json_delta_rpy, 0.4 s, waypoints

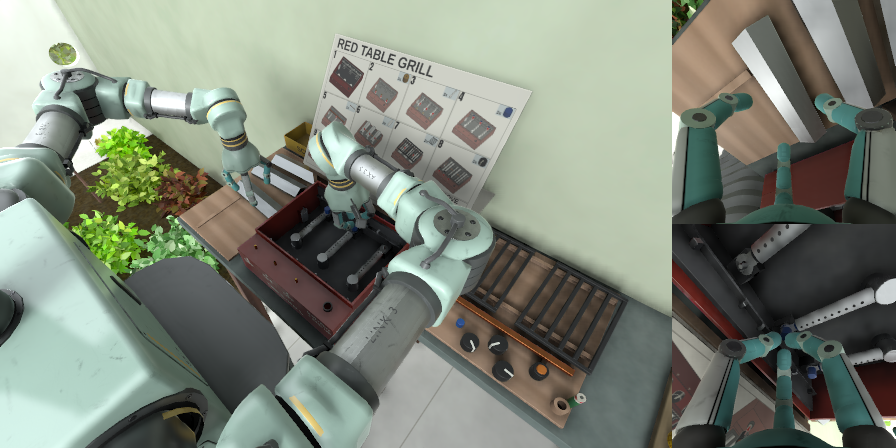R 531 59 73, 17 0 -98, -49 87 -9, 10, tips 0 -12 146, 9 5 147, -14 8 147. L 452 351 59, 0 0 -100, 100 -7 0, 80, tips 0 48 147, 42 -24 147, -42 -24 146. Base. Camera 147 -286 676, 44 47 -77, 67 -74 -7

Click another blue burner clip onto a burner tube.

{"right": {"position": {"x": 1.3, "y": 1.0, "z": 1.2}, "rotation": {"roll": 0.2, "pitch": 0.9, "yaw": 0.0}, "grip": 0.01, "thumb": {"thumb_x": 0.0, "thumb_y": 6.7, "thumb_z": 0.1}, "index": {"index_x": -5.0, "index_y": -3.1, "index_z": -0.3}, "middle": {"middle_x": -0.9, "middle_y": 0.3, "middle_z": 0.0}}, "left": {"position": {"x": 0.2, "y": -0.1, "z": -0.1}, "thumb": {"thumb_x": 0.0, "thumb_y": 0.6, "thumb_z": 0.0}, "index": {"index_x": 0.3, "index_y": -0.1, "index_z": 0.0}, "middle": {"middle_x": 0.0, "middle_y": -0.1, "middle_z": -0.1}}, "base": {"forward": 0.0, "left": -0.2, "turn_left": 0.0}}
